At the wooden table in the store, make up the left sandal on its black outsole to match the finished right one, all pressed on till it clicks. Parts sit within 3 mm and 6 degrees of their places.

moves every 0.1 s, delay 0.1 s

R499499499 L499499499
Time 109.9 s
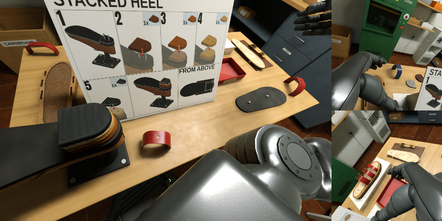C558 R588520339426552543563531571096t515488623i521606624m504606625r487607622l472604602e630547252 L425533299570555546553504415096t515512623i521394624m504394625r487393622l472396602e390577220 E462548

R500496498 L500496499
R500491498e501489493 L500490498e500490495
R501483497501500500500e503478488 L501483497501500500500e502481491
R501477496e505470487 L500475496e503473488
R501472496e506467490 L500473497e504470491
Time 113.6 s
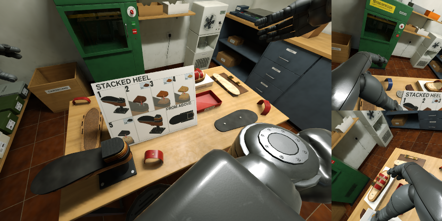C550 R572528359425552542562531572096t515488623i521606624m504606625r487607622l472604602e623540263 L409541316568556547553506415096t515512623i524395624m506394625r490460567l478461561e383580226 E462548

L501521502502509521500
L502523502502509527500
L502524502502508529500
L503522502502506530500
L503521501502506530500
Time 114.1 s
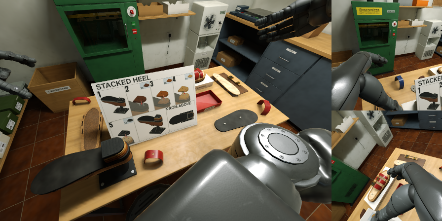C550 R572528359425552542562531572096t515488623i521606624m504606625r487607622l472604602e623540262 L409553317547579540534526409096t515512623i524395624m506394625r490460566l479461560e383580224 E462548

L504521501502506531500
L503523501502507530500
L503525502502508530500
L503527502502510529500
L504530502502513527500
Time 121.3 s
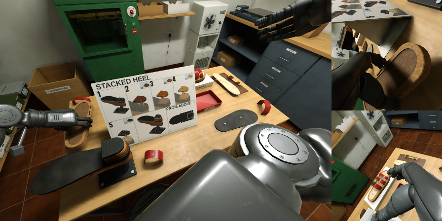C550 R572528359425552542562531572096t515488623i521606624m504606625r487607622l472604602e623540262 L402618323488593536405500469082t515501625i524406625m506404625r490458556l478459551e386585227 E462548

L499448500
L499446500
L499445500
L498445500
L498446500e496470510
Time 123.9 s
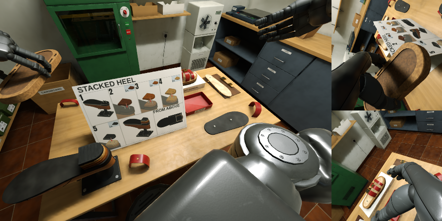C550 R572528359425552542562531572096t515488623i521606624m504606625r487607622l472604602e626540263 L402553323489593536405500468082t515501625i524406625m506404625r490458556l478459551e388551241 E462548

B479446498
B477441497
B476439497
B476438497
B476437498
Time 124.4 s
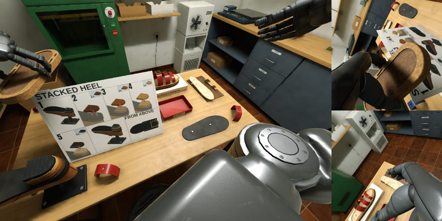C550 R572528359425552542562531572096t515488623i521606624m504606625r487607622l472604602e626540263 L402552323488593536405500468082t515501625i524406625m506404625r490458556l478459551e388551241 E462548

B475435497
B475436497
B476437497
B477440498
B478442498
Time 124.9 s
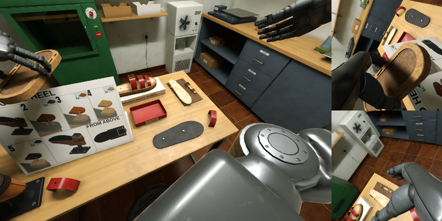C550 R572528359425551542562531572096t515488623i521606624m504606625r487607622l472604602e626540263 L402552323488593536405500468082t515501625i524406625m506404625r490458556l478459551e387551241 E462548

B480447498
B481451498
L498500500 B483457498
B485461498
B488468498
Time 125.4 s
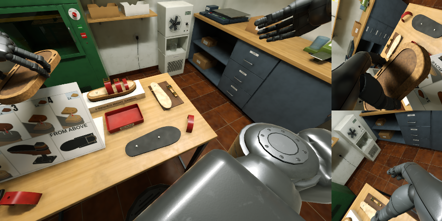C550 R571528358425551542562531572096t515488623i521606624m504606625r487607622l472604602e624540263 L402552323488593536405500468082t515501625i524406625m506404625r490458556l478459551e386551240 E462548

B490474499
B492481499
B495488500
hold
hold
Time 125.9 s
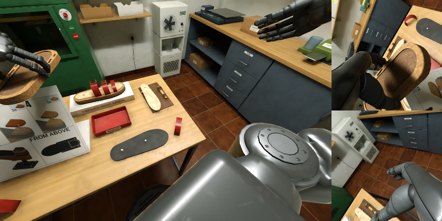C550 R571528358425551542562531572096t515488623i521606624m504606625r487607622l472604602e622539262 L401552323488593536405500468082t515501625i524406625m506404625r490458556l478459551e383551239 E462548

hold
L501490500500502500500 B500500500
L507481499500504500500
L516481496501509500500
L522490493501515500500
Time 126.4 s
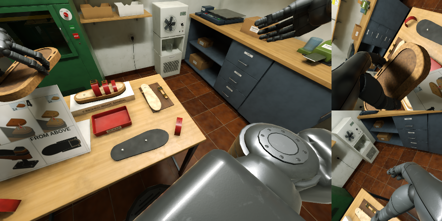C550 R572528359425552542562531572096t515488623i521606624m504606625r487607622l472604602e623540262 L404548323490593536404500472082t515501625i524406625m506404625r490458556l478459551e386548242 E462548

L526503491501519500500
L526512491500519500500
L527520492500520499500
L528523492501520499500
L528527492501519499500
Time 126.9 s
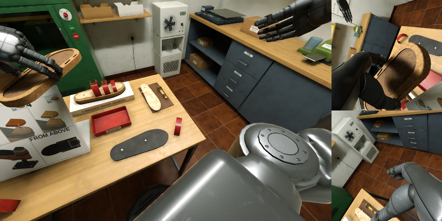C550 R572528359425552542562531572096t515488623i521606624m504606625r487607622l472604602e623540262 L418552319502592538400501504082t515501625i524406625m506404625r490458556l478459551e388554245 E462548

L528528492500519500500
L527530492500519500500
L528532492501520499500e507518506
L528533492501520499500e505515503
L527534492500520499500e505511503
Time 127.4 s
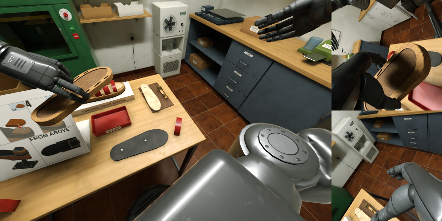C550 R572528359425552542562531572096t515488623i521606624m504606625r487607622l472604602e623540262 L433568316515592537407501536082t515501625i524406625m506404625r490458556l478459551e391564248 E462548

L527536492500519499500e508515506
L528537493501519499500e511517508
L529539493501519500500e509511507
L528539493501520500500e505500506
L527541492500520499500e505496507
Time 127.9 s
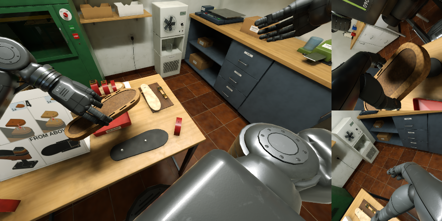C550 R572528359425552542562531572096t515488623i521606624m504606625r487607622l472604602e623540262 L448586312527592530424500565082t515501625i524406625m506404625r490458556l478459551e395569250 E462548

L527543492500519499500e510504509
L527545493501519499500e516514511
L526547494501517500500e520521512
L522548495501515500500e520523509
L516545495500511500500e517521506
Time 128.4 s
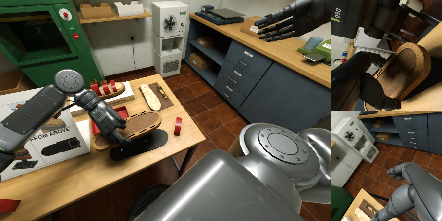C550 R572528359425552542562531572096t515488623i521606624m504606625r487607622l472604602e623540262 L462609308535591521449500586082t515501625i524406625m506404625r490458556l478459551e402576255 E462548

L508537497500507499500e512517502
L502527499
L499513500
hold
hold
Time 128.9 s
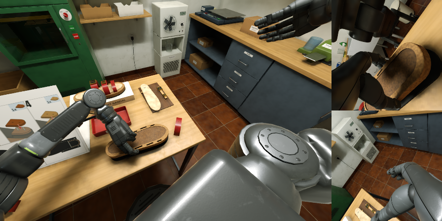C550 R571528359425552542562531572096t515488623i521606624m504606625r487607622l472604602e623540262 L466624307538591518456501590082t515501625i524406625m506404625r490458556l478459551e405581255 E462548

hold
L499499500
L499500500
L499502500
L499504500
L500504500
